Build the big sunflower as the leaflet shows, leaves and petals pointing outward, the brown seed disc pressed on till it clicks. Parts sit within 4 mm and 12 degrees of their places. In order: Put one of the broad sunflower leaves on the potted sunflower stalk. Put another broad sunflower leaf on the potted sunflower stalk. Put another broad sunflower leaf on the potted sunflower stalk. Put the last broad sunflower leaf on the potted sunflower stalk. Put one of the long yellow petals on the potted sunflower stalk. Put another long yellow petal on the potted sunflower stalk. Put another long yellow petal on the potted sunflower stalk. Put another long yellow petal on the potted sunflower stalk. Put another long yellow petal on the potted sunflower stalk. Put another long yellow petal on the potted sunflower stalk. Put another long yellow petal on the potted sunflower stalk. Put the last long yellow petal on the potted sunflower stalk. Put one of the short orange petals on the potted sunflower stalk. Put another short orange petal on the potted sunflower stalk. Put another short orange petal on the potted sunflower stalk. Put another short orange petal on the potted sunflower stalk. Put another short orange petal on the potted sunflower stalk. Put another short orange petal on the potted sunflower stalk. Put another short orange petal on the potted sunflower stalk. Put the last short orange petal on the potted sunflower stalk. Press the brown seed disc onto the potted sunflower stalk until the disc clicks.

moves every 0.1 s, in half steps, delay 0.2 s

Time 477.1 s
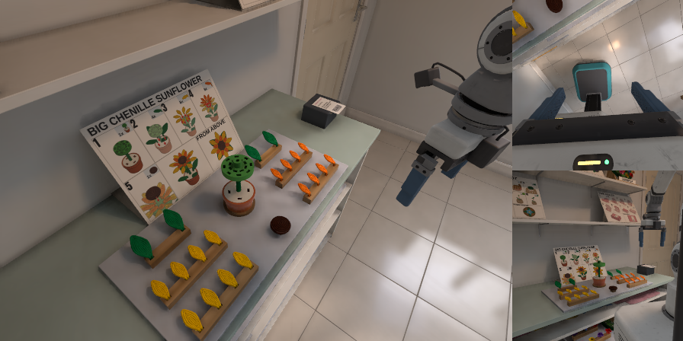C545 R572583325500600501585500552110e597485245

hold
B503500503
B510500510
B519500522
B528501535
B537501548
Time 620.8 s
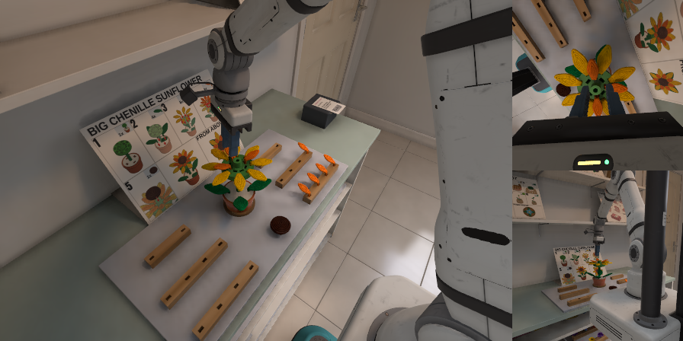C545 R487606374493600496452500588027e536499313

R581536580501564496500
R580540582501566496500
R578544580503566494500
R578546577503566494500
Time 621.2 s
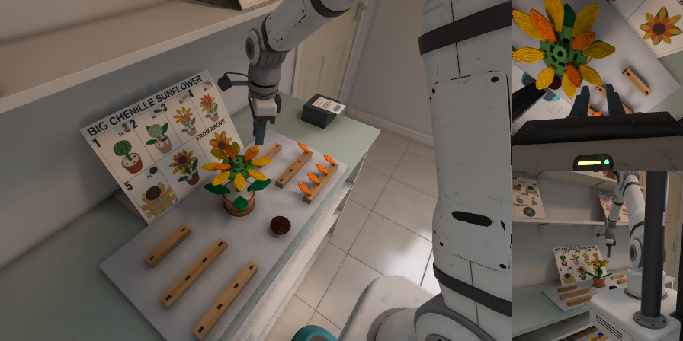C545 R504611391494600499488501599027e541503322

R577550576500566494500
R577552576500564494500
R577558576501560496500
R575564572500552497500
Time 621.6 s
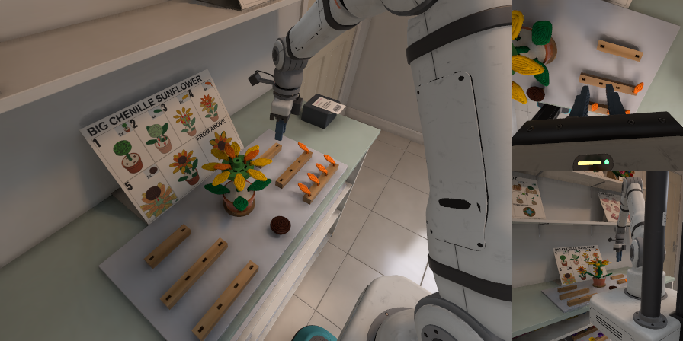C545 R520621408498600501535500594027e545511335

R571570568500534497500
R561572561501518499500
R541564542
R523548522
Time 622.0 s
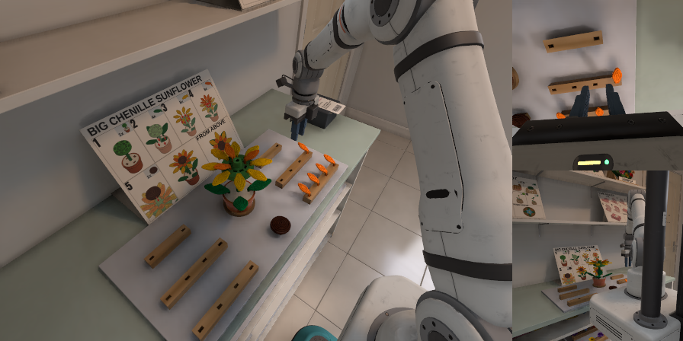C545 R536634423500600500566500575027e551523348

R507528510
R501512501
R500504500
hold
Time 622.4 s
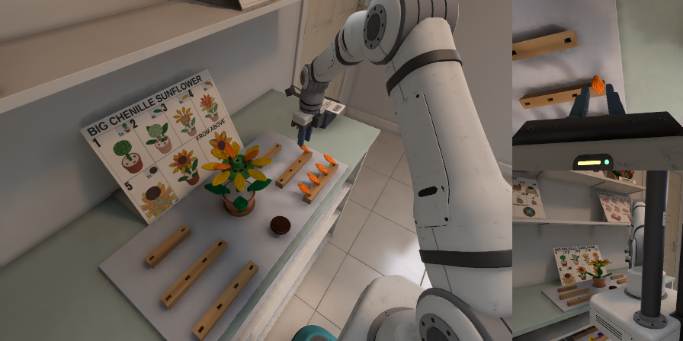C545 R542644429500600501568499573027e553532355

R500500500
hold
R499502499500500500504
R500514500
R499524501499500499500
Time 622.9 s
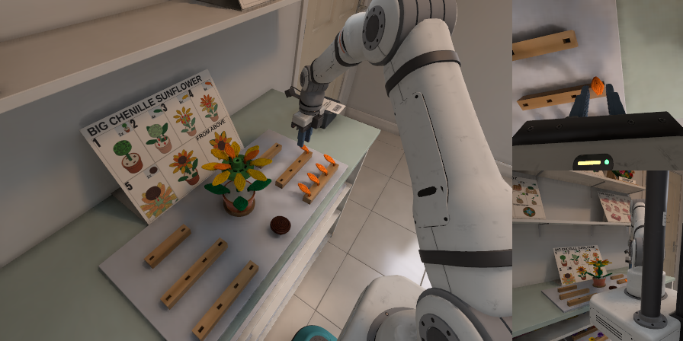C545 R541645429500600501568499573027e553532355

R500526500
R500520500
hold
hold
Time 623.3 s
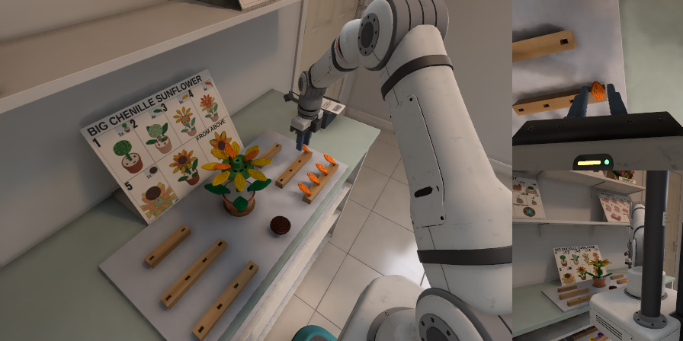C545 R541650430501600501568499573031e552535356

R500500500
hold
R500500500499500501469
hold
hold
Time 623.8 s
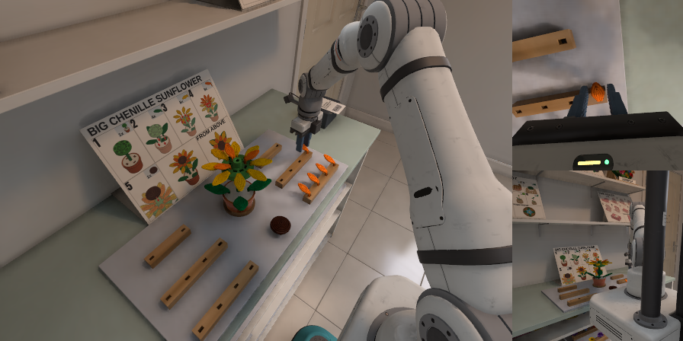C545 R541650429501600501568499573031e552536357

hold
hold
hold
R500498500
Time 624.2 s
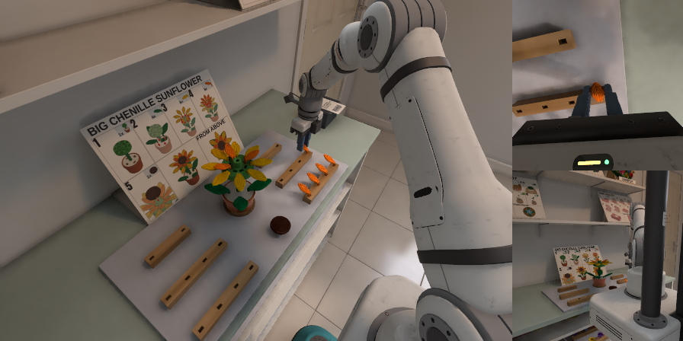C545 R541650430500600500568500573022e553536357

R500490500
R500482500
R500470500
R497458497
R493438490500496500500
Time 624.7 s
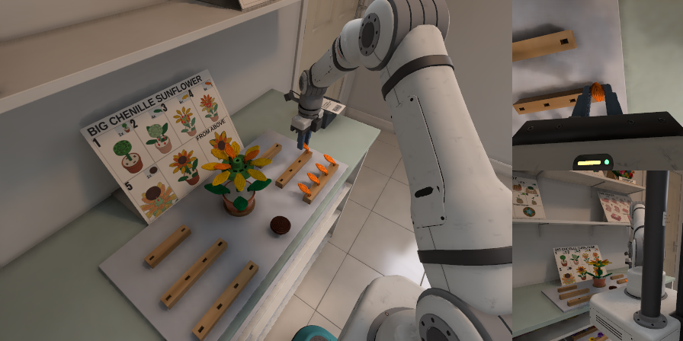C545 R541648429500600500568500573022e553535356

R485426478500488500500
R472420462501468501500
R464426451501446501500
R462438450500432503500
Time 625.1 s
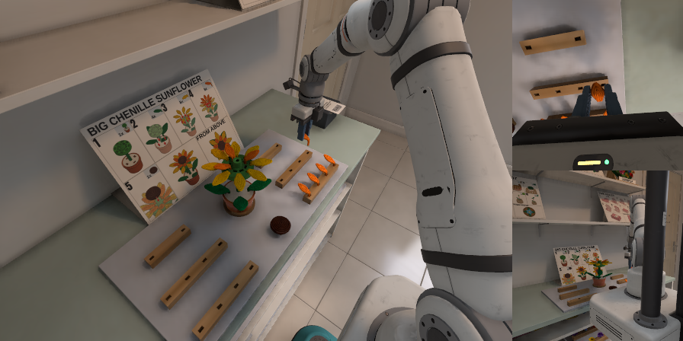C545 R539635427500600501564499577022e553527351

R466450454499426501500
R468458458499422501500
R468460455500422503500
R466462454499422504500
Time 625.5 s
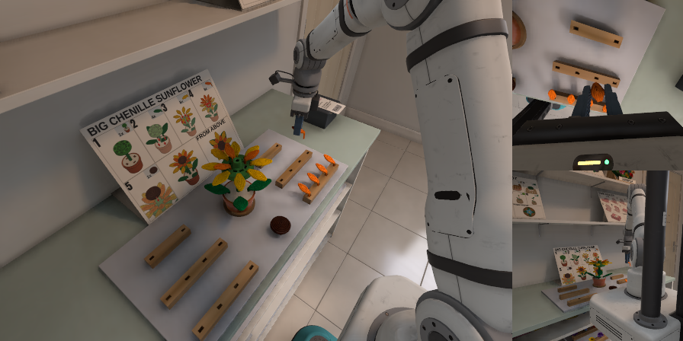C545 R532623417499600501520499598022e550515341

R466464454499422504500
R466468454497422503500
R465468453497422503500
R466468451499422501500
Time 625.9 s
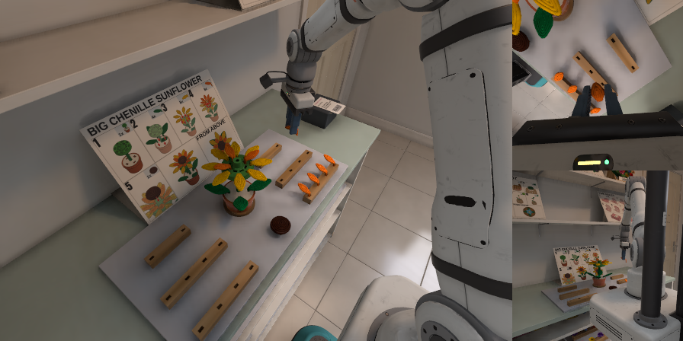C545 R525615407497600500464499593022e549508333

R465470450499422501500
R465472450497422503500
R465474450496422502500
R465476450496422502500
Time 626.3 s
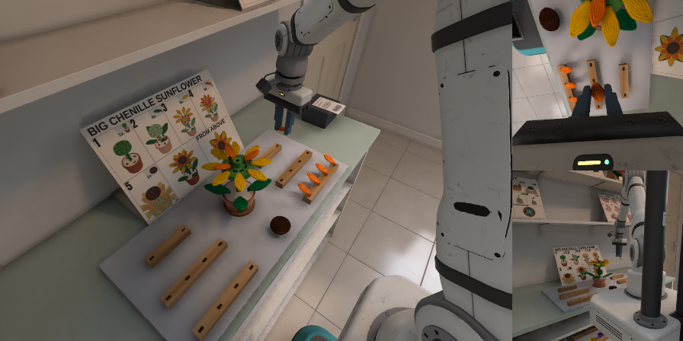C545 R517609397497600497420499560022e547503325

R463476448496422502500
R463480446497422503500
R462482444499424501500
R455484435497428500500
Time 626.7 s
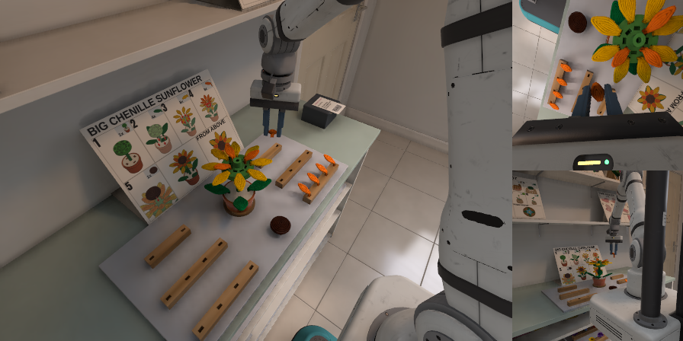C545 R510604386499600493400500508022e544500319

R446490426497438500500
R444508422497460500500
R450526430500482500500
R469536454
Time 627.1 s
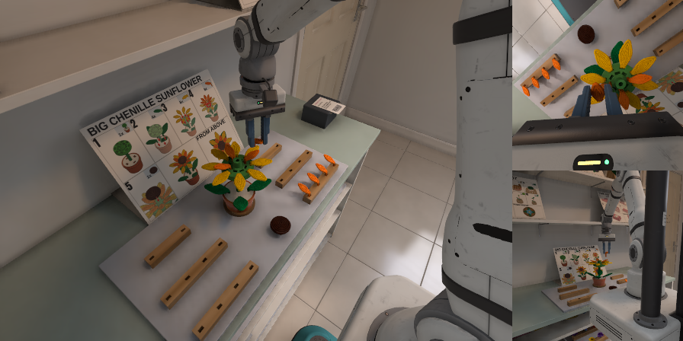C545 R500602372503600493408500461022e542496311

R485536478
R496524493499500501500
R499512499
hold
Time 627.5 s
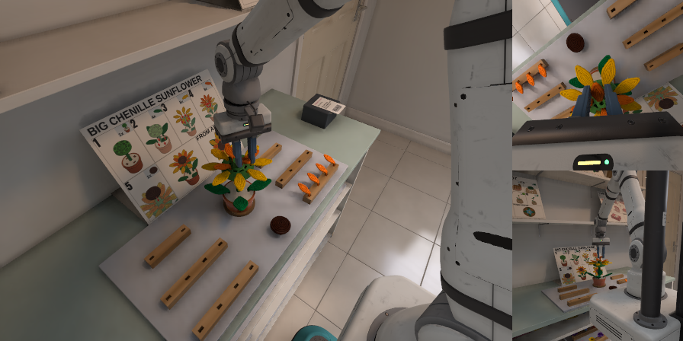C545 R494609364503600493410500457022e538496308

hold
hold
R500502500
R503508500
R503510500501500499500
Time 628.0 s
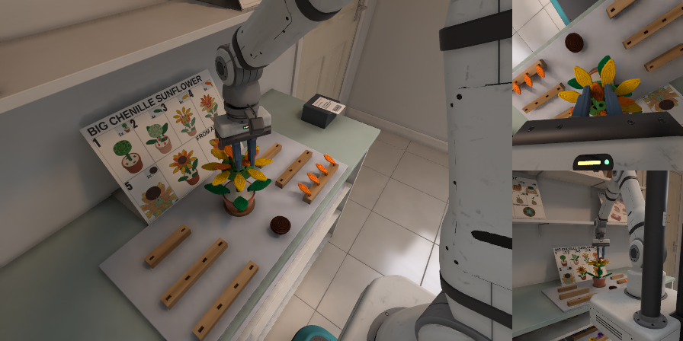C545 R494610364503600493410499457022e537497309

R501510501
R500510500
R500508500
R500506500
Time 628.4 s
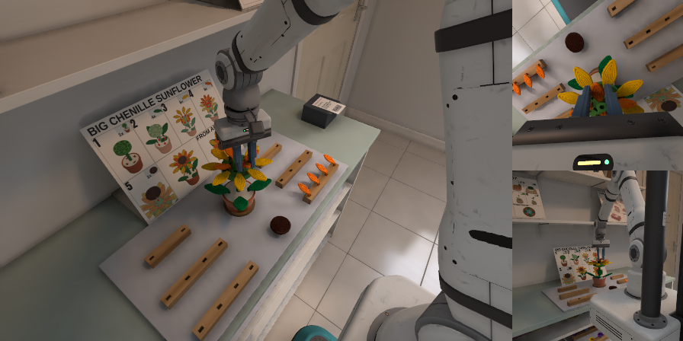C545 R495612364503600493410500457022e537497309

R500504500
R501506501
R501508501
R500512500
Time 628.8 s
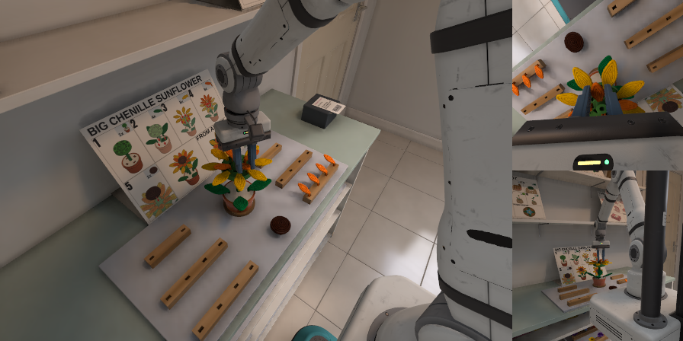C545 R494613364503600493410500457022e536497310

R500512500
hold
hold
R500498500500500500500
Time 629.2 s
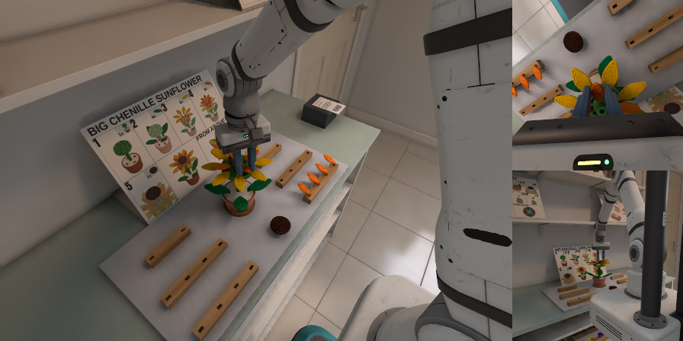C545 R494615364503600493410500457022e536498311

hold
R500500500500500500510
R500500500500500500505
hold
hold
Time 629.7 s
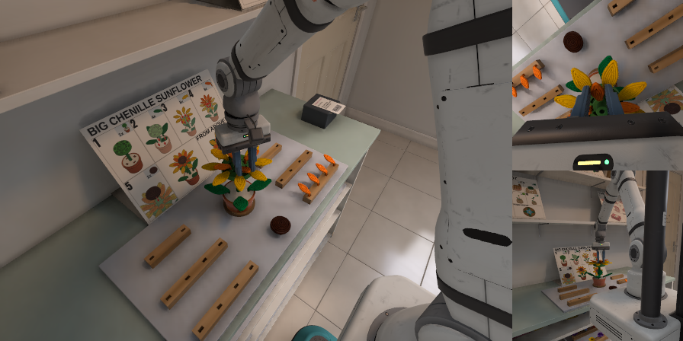C545 R494615364503600493410500457029e536498311

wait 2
R500496500
R500488500
R500478500
R500468500
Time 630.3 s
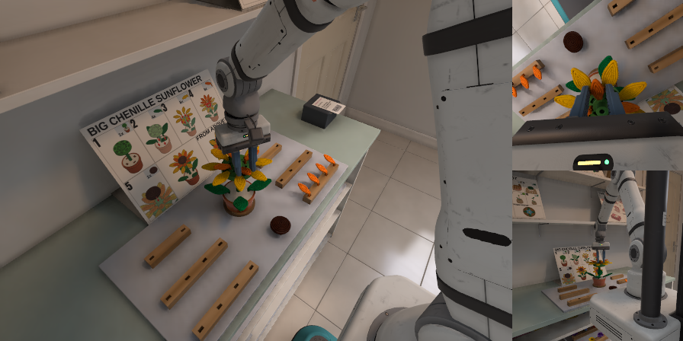C545 R494615364503600493410500457027e536498311

R506464503
R520466508500504500500
R537476516500514500500
R553492523500536500500
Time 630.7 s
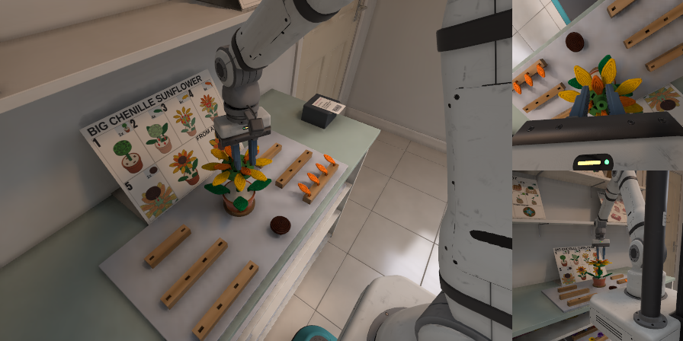C545 R495609364503600493410500457027e538497308

R557504527501556499500
R553510526503570500500
R544514520503578500500
R539516517503580500500
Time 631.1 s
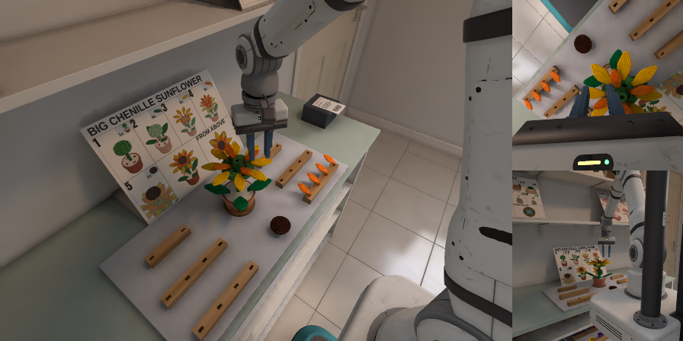C545 R504607369502600493402500479027e543495309

R539518517503578497500
R539520517503578497500
R536522518503578497500
R534524516503578497500
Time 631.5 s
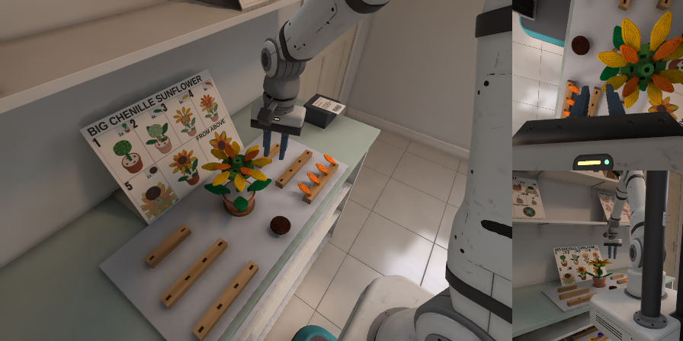C545 R513610373498600495406500534027e546495310

R534526516503578497500
R534526516503580497500
R533528515501580499500
R531532513500578497500
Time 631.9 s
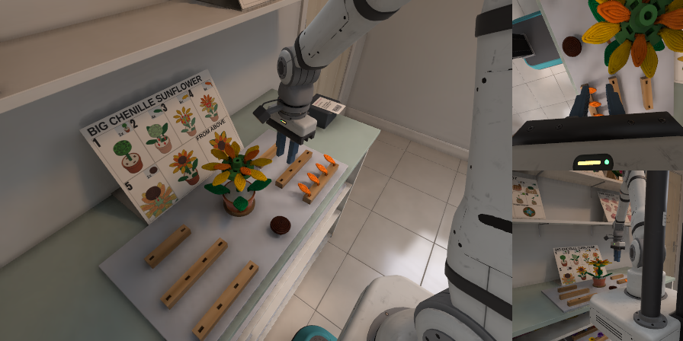C545 R520615376497600497439500579027e549496313

R529534513500578497500
R527534512501578496500
R526538511501578496500
R523542511500578497500
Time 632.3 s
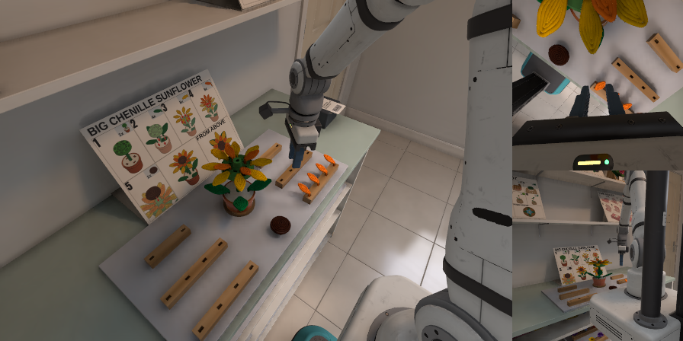C545 R527622379497600499491501600027e550498318

R523552511500574497500
R521566509500558497500
R519574507500540497500
R513564504500520500500
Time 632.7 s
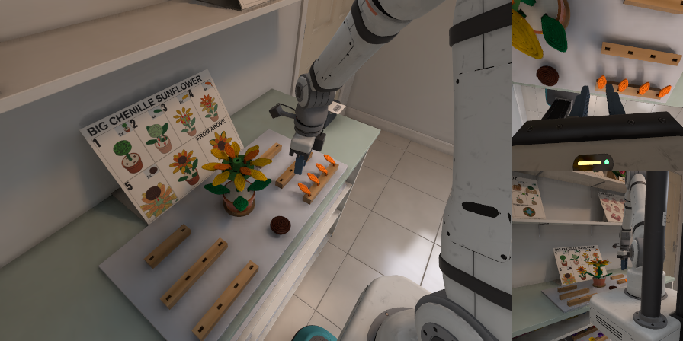C545 R532631382499600500545500589027e550502324

R507544501
R501524499
R499510499
hold
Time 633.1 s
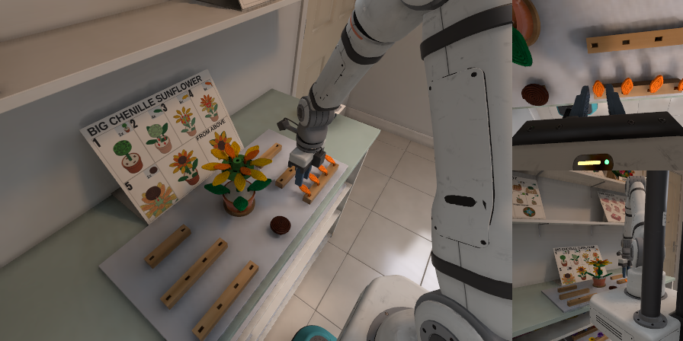C545 R535644383500600500561500580027e549508333

hold
R503512500500500500505
R504526498
R503530500
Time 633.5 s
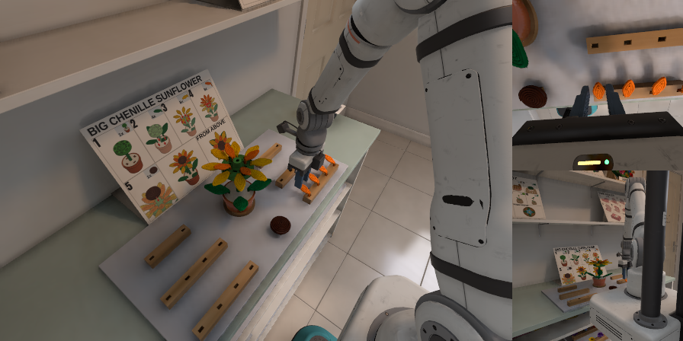C545 R534645383500600500560500580027e548509334

R501522499
R500512500
hold
hold
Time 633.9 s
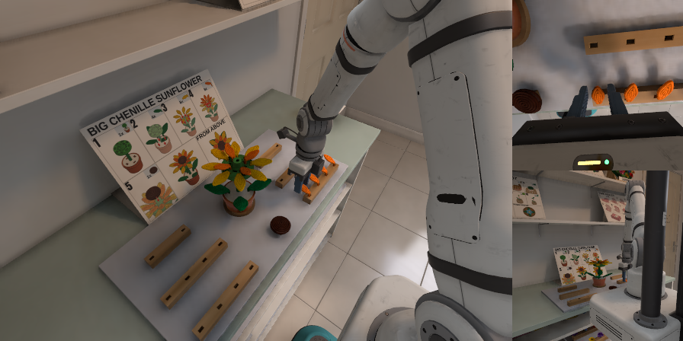C545 R535650383500600500560500580032e548512337

hold
R500500500500500500469
hold
hold
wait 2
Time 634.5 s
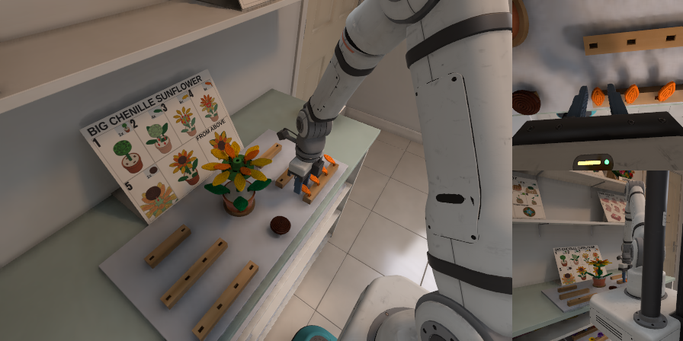C545 R535651383500600500560500580030e548513338

hold
R500494497
R501488499
R501476499
R500464500
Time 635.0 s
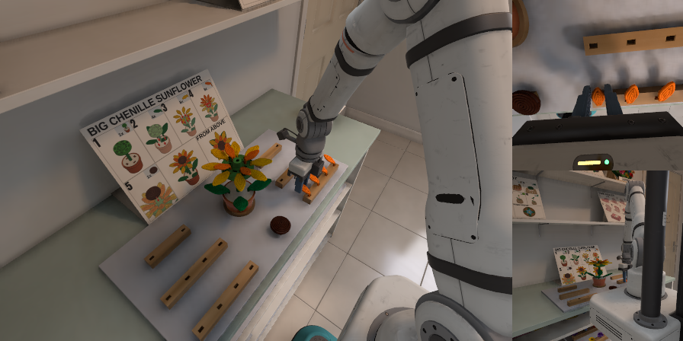C545 R535651383500600500560500580022e548512337

R497446500500502500500
R494426500500508500500
R487406502501522501500
R476394502501544501500
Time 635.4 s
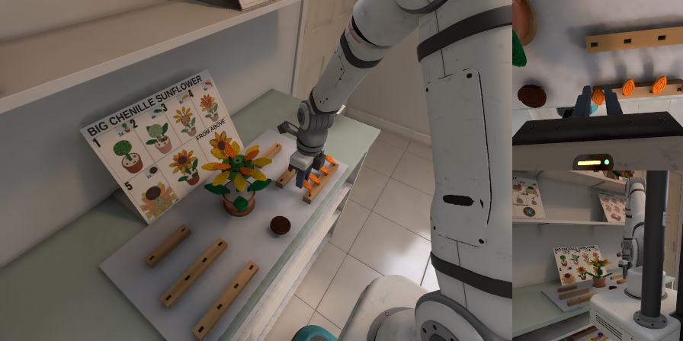C545 R535643383500600500561500579022e549508333

R463394504503562503500
R451402505504570501500
R439412506506572503500
R427422507506574503500
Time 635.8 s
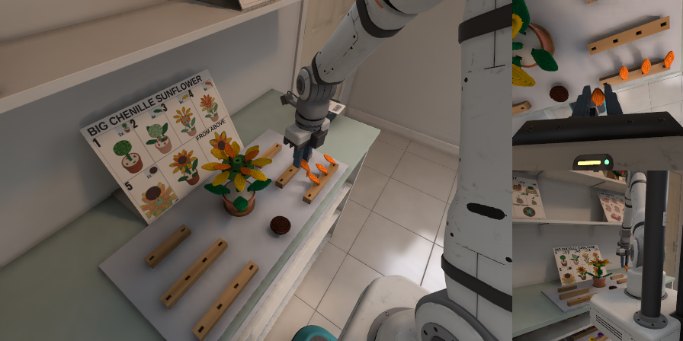C545 R530623383499600502580500559022e551499320

R417434506506574503500
R405448506506574500500
R398472505506564500500
R395500505504544501500
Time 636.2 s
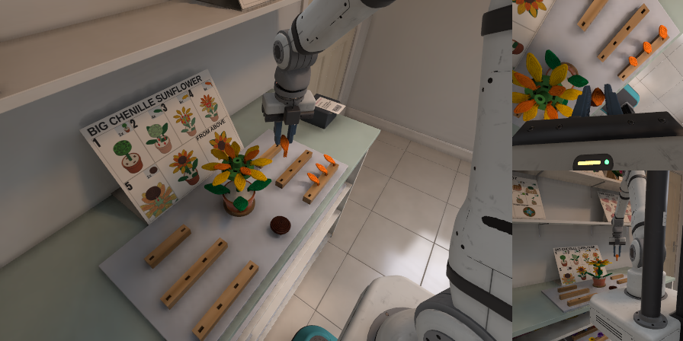C545 R516606384499600507599500511022e548495311

R412522505501526501500
R445538503
R476536502
R494524500
